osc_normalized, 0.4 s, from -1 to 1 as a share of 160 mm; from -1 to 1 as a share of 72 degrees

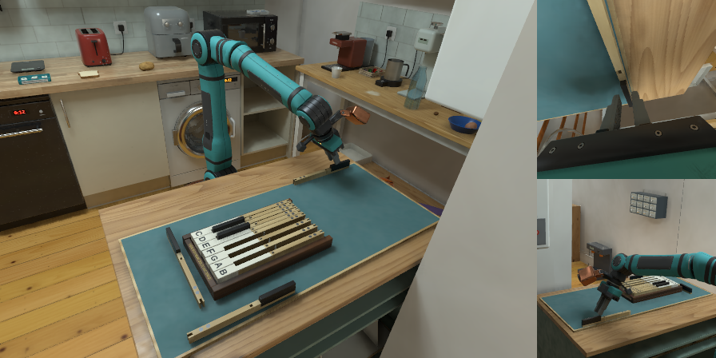R 502 299 952, -9 51 -86, -98 -19 0, 19. Camera 1342 -302 1520, -77 33 -55, 36 93 4

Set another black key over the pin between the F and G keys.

[-0.002, 0.001, -0.076, 0.000, 0.000, 0.000, 0.60]
